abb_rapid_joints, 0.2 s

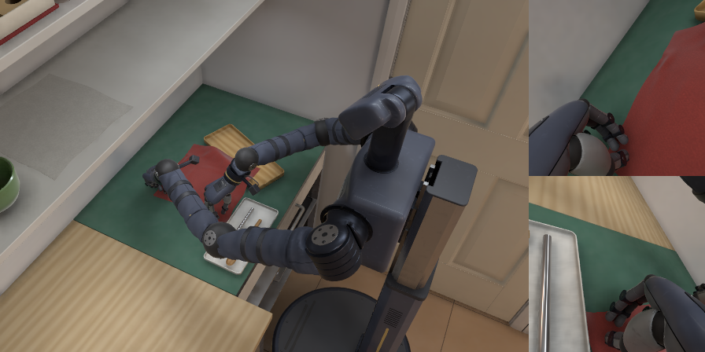R joints 46 24 -64 101 43 -63 13, 500 15 816, 1 1 -100, 62 79 1, 10, tips 12 31 126, 23 56 126, 6 56 125, -10 40 66, -21 38 60. L joints 60 3 -54 44 43 -52 4, 718 10 815, 0 0 -100, -88 48 0, 4, tips 15 -37 124, 24 -57 125, 6 -56 125, -10 -40 66, -22 -39 59. Torso joints 677. Base. Camera -54 845 2105, 29 -60 -74, -89 -45 2
T_ROB_R: MoveAbsJ [45.6,24.3,-64.0,100.6,43.4,-63.3,12.8], vmax, fine, tool0;
T_ROB_R: g_MoveTo 9.8;
T_ROB_R: Set_thumb [11.7,31.3,125.7];
T_ROB_R: Set_index [23.3,56.0,125.7];
T_ROB_R: Set_middle [6.2,56.2,125.4];
T_ROB_R: Set_ring [-10.0,40.0,65.9];
T_ROB_R: Set_little [-21.4,38.5,59.8];
T_ROB_L: MoveAbsJ [60.3,2.9,-53.7,44.3,43.4,-52.4,4.0], vmax, fine, tool0;
T_ROB_L: g_MoveTo 4.2;
T_ROB_L: Set_thumb [15.5,-37.4,124.0];
T_ROB_L: Set_index [24.0,-56.9,125.4];
T_ROB_L: Set_middle [6.4,-56.3,125.1];
T_ROB_L: Set_ring [-9.7,-40.3,66.4];
T_ROB_L: Set_little [-21.7,-38.8,59.3];
Set_torso [677.3];
Set_base [0.0,0.0,0.0];

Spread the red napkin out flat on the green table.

T_ROB_R: MoveAbsJ [46.3,19.9,-64.9,97.1,41.8,-63.4,13.6], vmax, fine, tool0;
T_ROB_R: g_MoveTo 0.0;
T_ROB_R: Set_thumb [15.7,39.3,123.7];
T_ROB_R: Set_middle [6.2,56.1,125.3];
T_ROB_R: Set_ring [-10.2,40.6,66.2];
T_ROB_R: Set_little [-21.1,38.4,59.8];
T_ROB_L: MoveAbsJ [60.9,5.7,-54.9,43.9,47.2,-51.6,1.4], vmax, fine, tool0;
T_ROB_L: g_MoveTo 3.9;
T_ROB_L: Set_thumb [15.5,-37.4,125.0];
T_ROB_L: Set_index [23.8,-56.5,125.3];
T_ROB_L: Set_ring [-9.8,-40.4,66.2];
T_ROB_L: Set_little [-21.5,-38.8,59.2];
